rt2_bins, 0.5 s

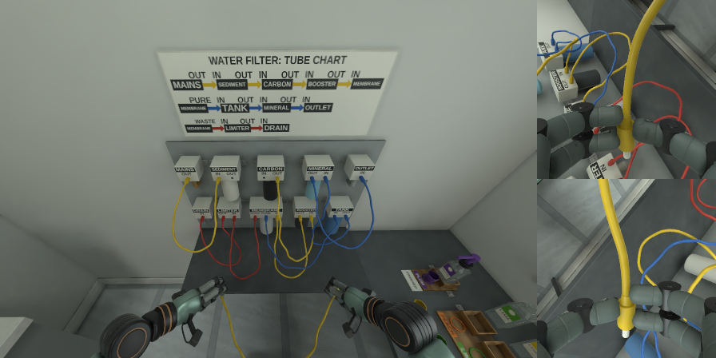R 317 -212 209, 48 33 -81, 50 65 57, 6, tips 0 -13 130, 12 10 131, -12 11 131. L 313 138 260, 55 -59 -59, -27 54 -80, 6, tips 0 12 129, 12 -10 130, -12 -12 131. Base. Head 0 41. Camera 117 -6 863, 76 0 -65, 0 -100 0

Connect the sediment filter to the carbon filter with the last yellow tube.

0 134 130 127 127 130 128 255 128 128 128 128 128 128 128 128 128 134 130 126 128 130 128 255 128 128 128 128 128 128 128 128 128 131 129 128 128 128
